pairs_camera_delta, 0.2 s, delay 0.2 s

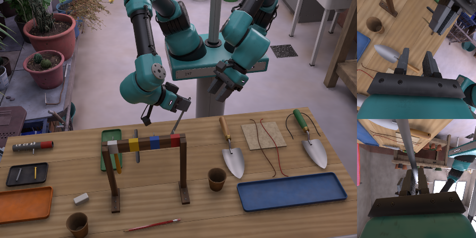R 19 -49 1155, 76 24 60, -48 -42 77, 11. L 125 -81 1131, -55 76 35, -53 -64 55, 34. Camera 1784, -1 -72 -69

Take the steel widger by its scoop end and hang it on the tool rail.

R: position x=-30 y=-15 z=-34 rotation rx=+8.8 ry=+14.9 rz=-4.9 grip=-10 | L: position x=-49 y=+47 z=+14 rotation rx=-8.2 ry=+2.2 rz=+13.9
